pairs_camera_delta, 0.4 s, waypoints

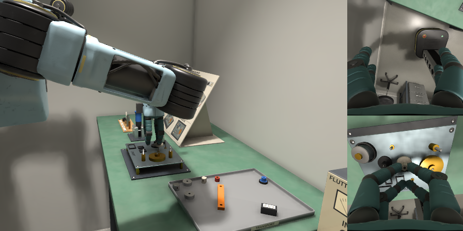R -66 79 866, -1 97 23, 22 22 -95, 6, tips 19 -12 130, 19 10 131, -19 7 130, -19 -4 131. L -407 -177 1021, -2 97 26, 58 22 -78, 112, tips 19 66 131, 19 -66 131, -19 -66 131, -19 66 131. Base. Camera 373, 2 -97 -26

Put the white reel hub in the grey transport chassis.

R: position x=+0 y=+11 z=+3 grip=-6 thumb thumb_x=+0 thumb_y=+6 thumb_z=-2 index index_x=+0 index_y=-9 index_z=-4 middle middle_x=+0 middle_y=-9 middle_z=-4 ring ring_x=+0 ring_y=+9 ring_z=-5 | L: position x=+0 y=+0 z=+0 rotation rx=+0.0 ry=+0.0 rz=+0.1 | base forward=+0 left=+0 turn_left=+0.0
